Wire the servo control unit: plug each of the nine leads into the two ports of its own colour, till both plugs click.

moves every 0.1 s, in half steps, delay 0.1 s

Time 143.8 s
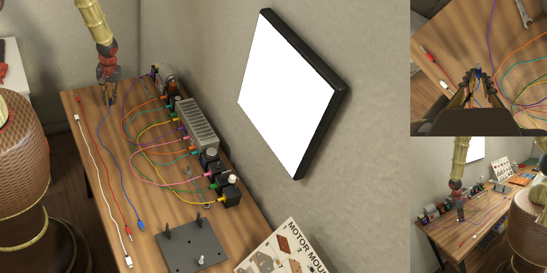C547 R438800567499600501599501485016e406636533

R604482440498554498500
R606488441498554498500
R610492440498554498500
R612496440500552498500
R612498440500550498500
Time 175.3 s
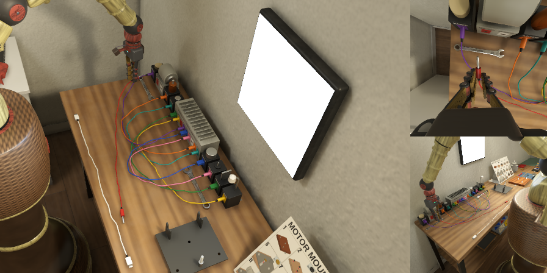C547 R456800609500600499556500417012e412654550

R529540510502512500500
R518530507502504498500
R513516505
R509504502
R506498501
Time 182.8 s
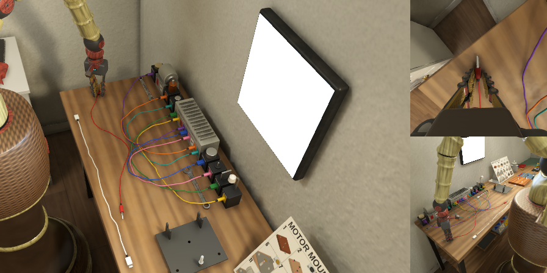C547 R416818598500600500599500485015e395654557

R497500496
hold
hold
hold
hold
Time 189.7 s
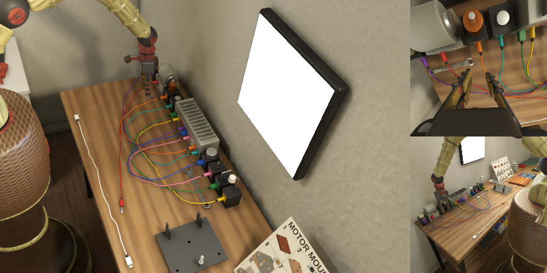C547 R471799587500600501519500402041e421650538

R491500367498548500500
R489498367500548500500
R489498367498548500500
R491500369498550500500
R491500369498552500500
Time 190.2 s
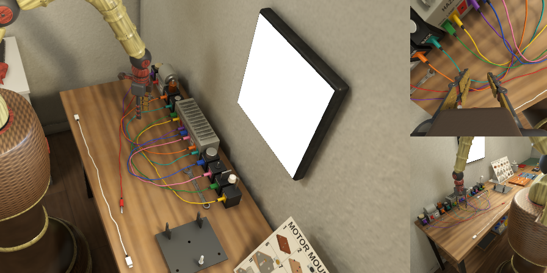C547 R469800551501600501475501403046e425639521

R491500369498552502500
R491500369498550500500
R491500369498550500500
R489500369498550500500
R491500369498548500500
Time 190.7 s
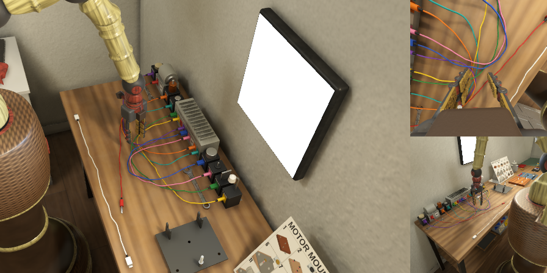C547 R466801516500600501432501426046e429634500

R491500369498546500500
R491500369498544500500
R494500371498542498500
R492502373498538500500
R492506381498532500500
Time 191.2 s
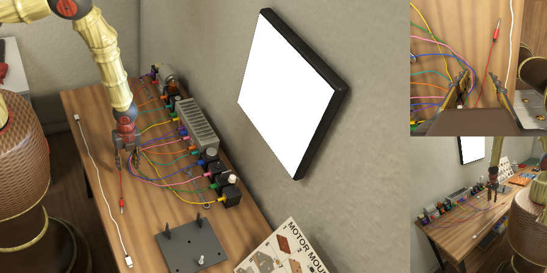C547 R464801480500600501407501462046e431632477

R494512401498524500500
R494516422498518500500
R497516447
R499514467
R499506486
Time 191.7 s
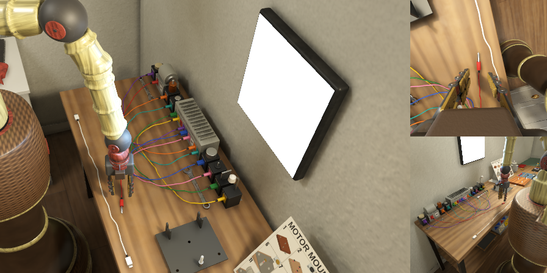C547 R462805456500600501402500483046e433635459

R497502496498500498500
R498498500
hold
hold
hold
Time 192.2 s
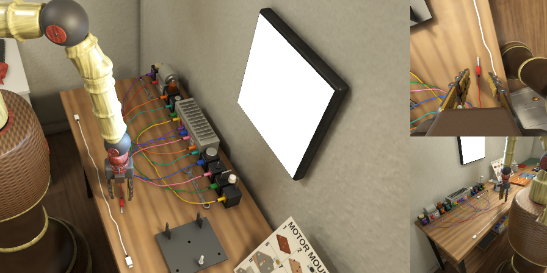C547 R462806453500600500402500482046e433637458

hold
hold
R497498505
hold
hold
hold
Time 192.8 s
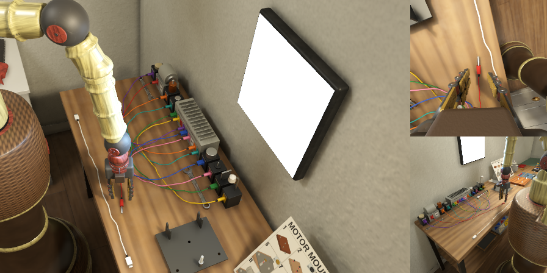C547 R462807454500600500402500482046e434637458

R495520507500502500477
R495542513
R496548511
R499538506
R498524502
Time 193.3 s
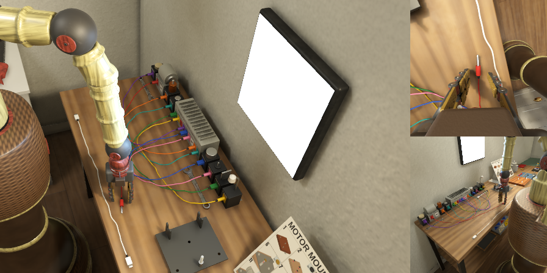C547 R462816456500600500401500483045e437643459

R496512501
R496504501
hold
R498502500500500500490
R498502500500500500490
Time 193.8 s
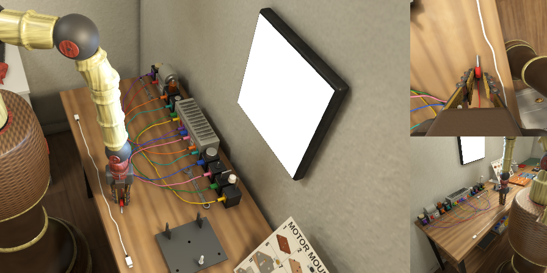C547 R462818456500600500401500483023e439647459

R498502500500500500479
hold
hold
hold
hold
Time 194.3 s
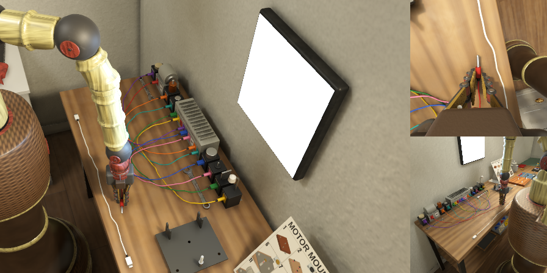C547 R462818456500600500401500483012e439647459

hold
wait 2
R496482501
R497458505
R504430518
R510416537500498500500
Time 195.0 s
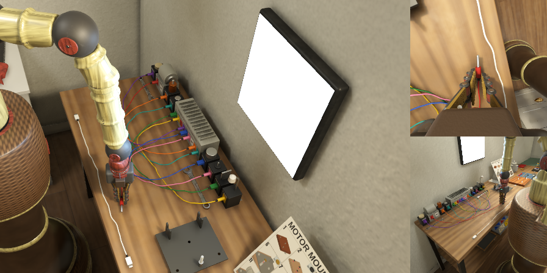C547 R462815456500600500401500483012e437643459

R524426567500486500500
R534448593500472500500
R538468606500454502500
R539480610500440502500
R536490605502434500500
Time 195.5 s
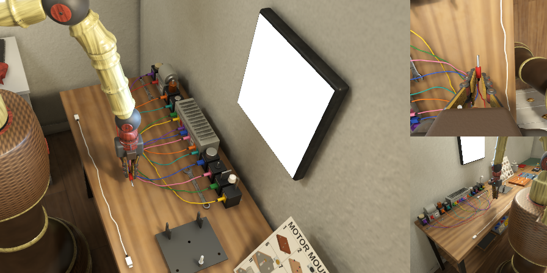C547 R469799475500600499407500463012e432632474

R530494598502432500500
R528496594502430500500
R527498592502430500500
R529500590502430500500
R529500590502432500500
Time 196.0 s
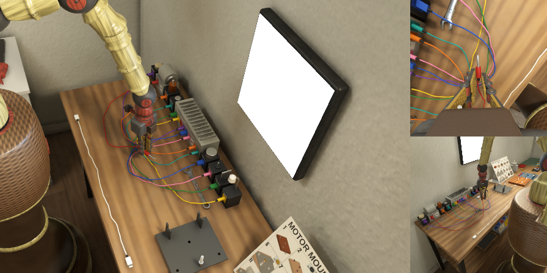C547 R479798502500600499448499415012e433634491

R531498592502432500500
R530498594502432500500
R530500598502432500500
R532504597502436500500
R530516588502446500500
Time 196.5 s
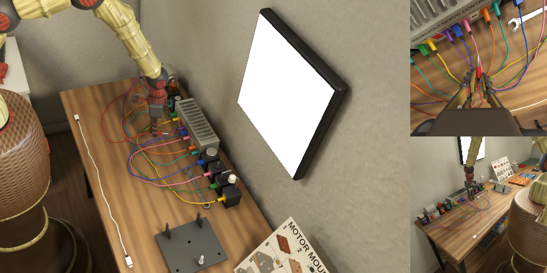C547 R487798528500600499510499401012e434641506

R530526574502458500500
R522538548502474500500
R517542525502488500500
R514534509
R513516505
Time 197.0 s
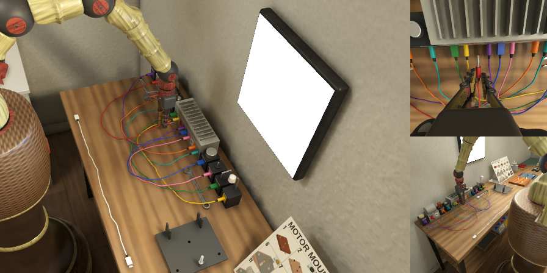C547 R495807546499600499543500410012e438654516

R509504502
R507498503
hold
hold
hold
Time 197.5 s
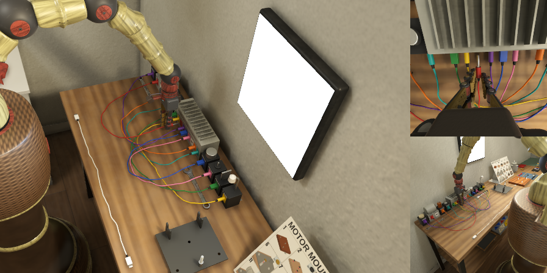C547 R497810548500600500543500410012e440657517

hold
hold
R498496492
hold
hold
hold
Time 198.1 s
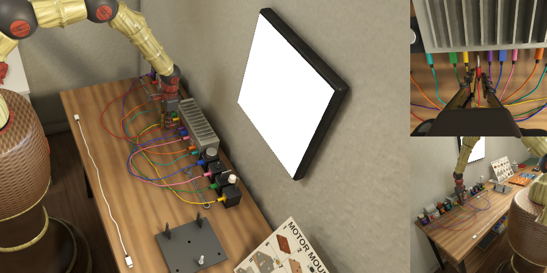C547 R497810547500600500543500410012e440657517

R506498501500498500500
R513498503500496500500
R513498503500496500500
R511496502
R509494502
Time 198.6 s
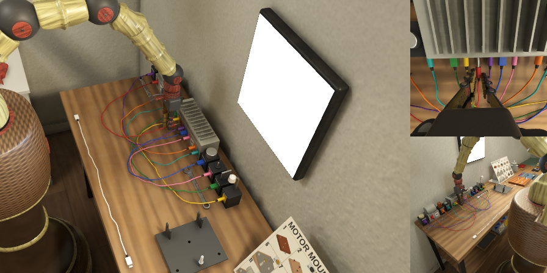C547 R499810548499600500545500411012e441659517

R504496501
hold
R500496498
hold
hold
R511496502
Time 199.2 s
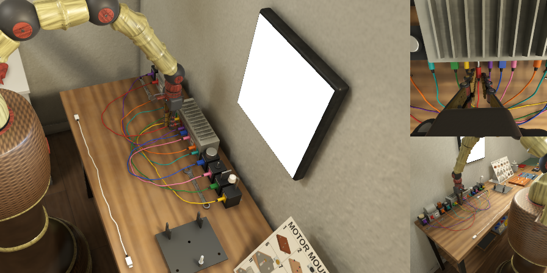C547 R501810549500600500545500411012e441659517

R520494508
R522496510
R522496510502500498500
R520494508
R527490511503500495500
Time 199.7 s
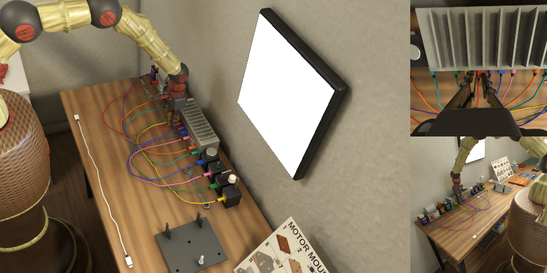C547 R504810550499600499545500411012e442662518

R531488514
R531488512503500493500
R520488508
hold
hold
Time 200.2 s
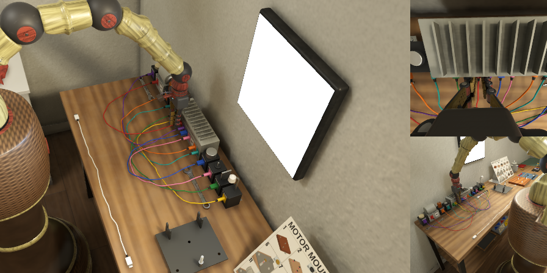C547 R507810551499600499545500411012e443665518

R509492502503500495510
R502496498503500495504
R500496498
R500496498502500498500
R500496498
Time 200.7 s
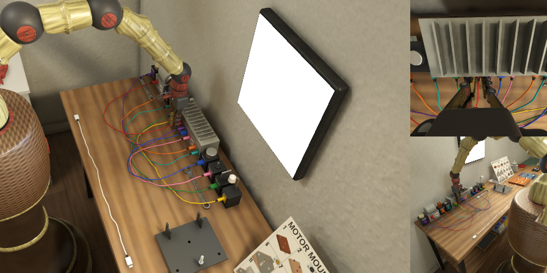C547 R507810551499600500545500411012e443664518

hold
hold
hold
hold
hold
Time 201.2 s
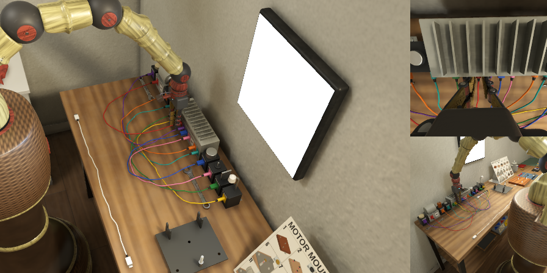C547 R507810551500600500545500411016e443663518

hold
hold
R493476495
R482456493500498500530
R452444496500490500500
R413450495500478500500
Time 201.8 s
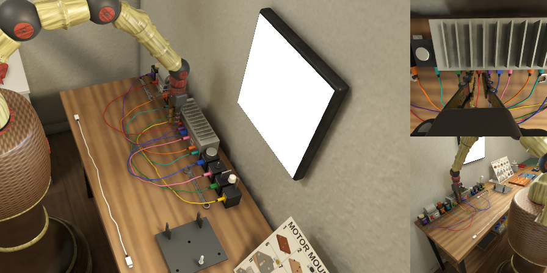C547 R504804551500600500547500412016e441658517

R387470499500464500500
R374490502498452500500
R370502502498442502500
R372502504500438502500
R372502502500436502500
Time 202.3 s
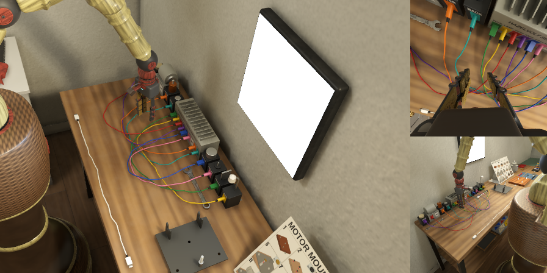C547 R472800552501600500579499439046e427642520

R371500500498434502500
R372500502498432502500
R370500502500432502500
R370502502500434502500
R372502502500438502500
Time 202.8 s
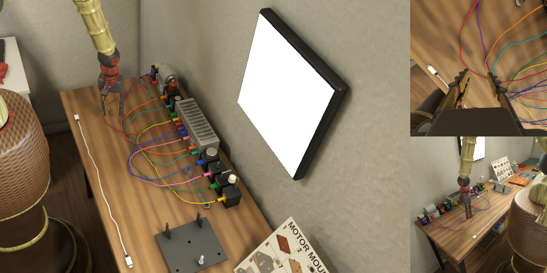C547 R437801553501600500600499498046e411634526

R376504503500446502500
R384506502500454502500
R404512501500464502500
R424518499500476502500
R447518501500488502500
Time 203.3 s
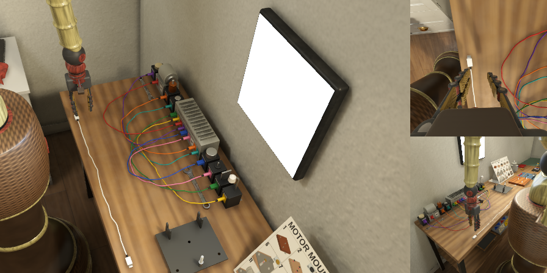C547 R406804554501600500591499541046e394632534

R467514501500496502500
R485506499
R495502497
hold
hold
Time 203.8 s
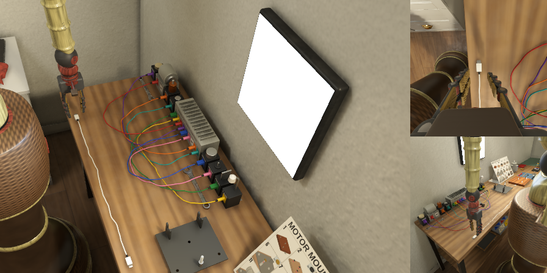C547 R400807554500600500590500544046e390635538

hold
hold
hold
R500496500
hold
hold
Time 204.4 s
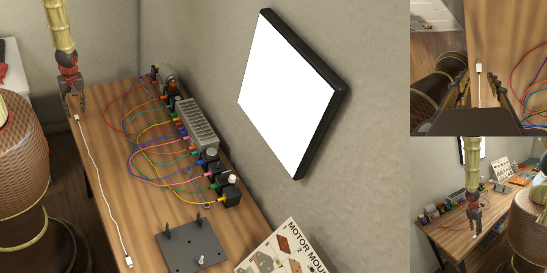C547 R400807555500600500590500544046e390635538

R500498498
hold
R500500498500500500480
R500520498
R500540498500502500500
R500544498
R500538498
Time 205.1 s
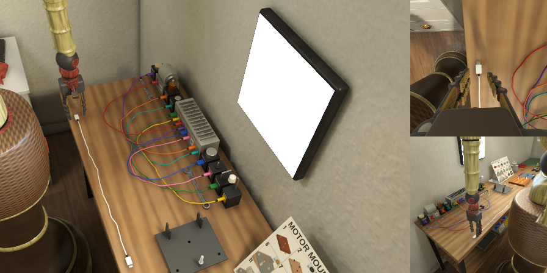C547 R400812555500600500590500543044e392639541

R499526496
R499512496
R500502498
hold
hold
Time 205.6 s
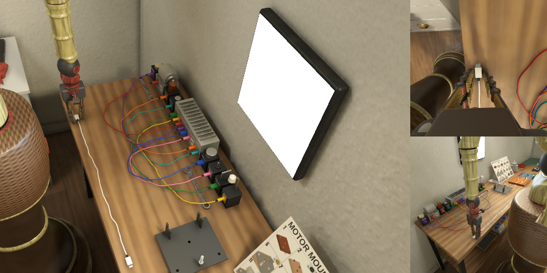C547 R400818555500600500590500543026e393645543

R500502498500500500490
R500502498500500500490
R500502498500500500490
hold
hold
R497502496500500500490
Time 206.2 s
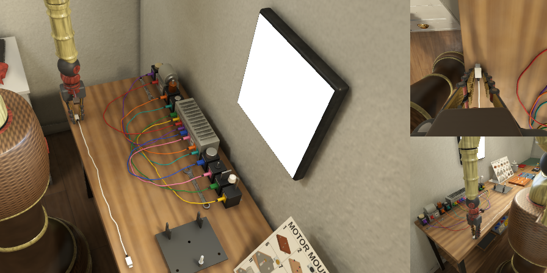C547 R401818555500600500590500543019e393645543

R497502496500500500483
hold
hold
hold
hold
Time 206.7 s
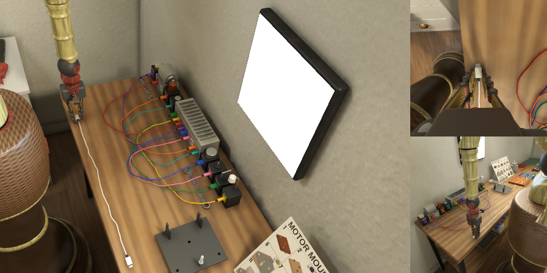C547 R400818555500600500590500543016e393645543

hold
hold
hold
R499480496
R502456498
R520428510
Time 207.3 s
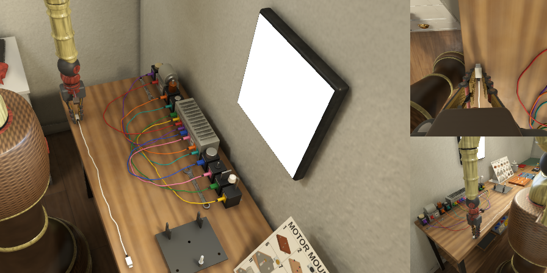C547 R400818555500600500590500543016e393644543

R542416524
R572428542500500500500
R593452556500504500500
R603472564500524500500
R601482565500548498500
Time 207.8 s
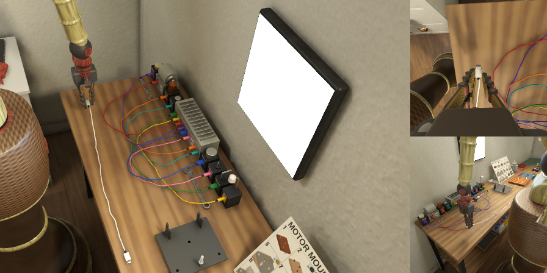C547 R412801562500600500590500543017e396632535

R591486557500562498500
R580490551502570498500
R573494548502572498500
R569496547502572498500
R569496547502572498500
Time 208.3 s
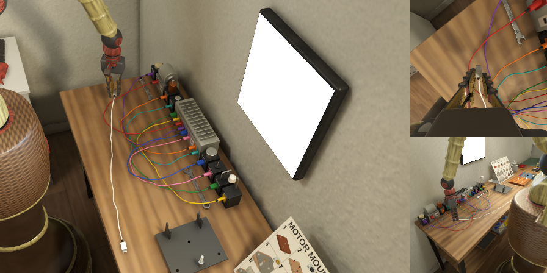C547 R440798580499600499599500486016e406638538

R571498547502572500500
R573498548502572500500
R573500548502570498500
R571510549502564498500
R564522544502556500500
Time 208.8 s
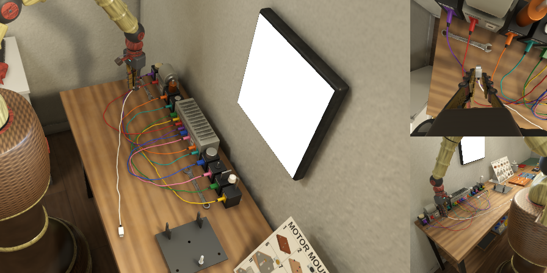C547 R460798594500600500568500427016e414649542

R549538531502536500500
R532544518502518498500
R520534508
R516518507
R509506504
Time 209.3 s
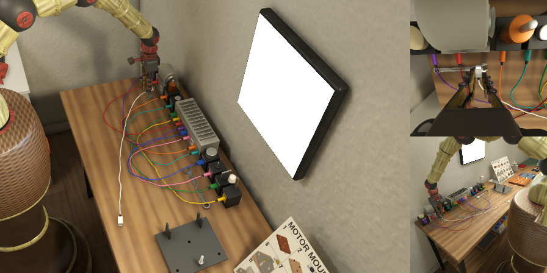C547 R473808602500600499543500410016e421664546

R504500501
hold
hold
hold
R490480492
